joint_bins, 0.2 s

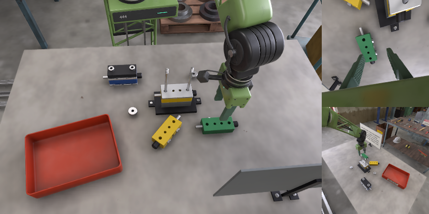R joints -11 38 90 -1 53 -71, 898 156 69, 0 -2 -100, -99 12 0, 59. Torso joints 631. Base. Camera 1205 -108 638, -52 13 -85, 21 98 3

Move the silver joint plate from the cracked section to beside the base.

121 120 138 103 135 150 144 128 128 128 128
